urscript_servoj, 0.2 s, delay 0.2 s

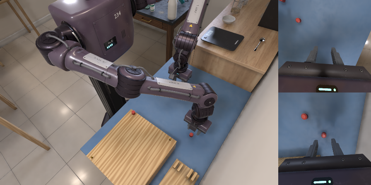R joints 79 -13 -118 33 -66 14 52, 569 22 81, 0 -1 -100, 100 0 0, 40. L joints 100 43 -122 121 -64 -6 -105, 373 169 159, 0 0 -100, -100 -1 0, 40. Torso joints 817. Base. Camera 653 -364 901, -45 39 -80, 75 65 -10
servoj([1.3748, -0.2202, -2.0571, 0.5841, -1.1592, 0.2463, 0.9002]) # right
rq_move(163) # right
servoj([1.7506, 0.7431, -2.1315, 2.1101, -1.1249, -0.1080, -1.8260]) # left
rq_move(163) # left
set_torso([0.817])
set_base([0.000, 0.000, 0.0000])

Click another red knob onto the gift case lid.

servoj([1.3036, -0.3003, -2.1259, 0.4239, -1.1262, 0.3011, 0.8624]) # right
servoj([1.7608, 0.8412, -2.1699, 2.0357, -1.1047, -0.0905, -1.9957]) # left
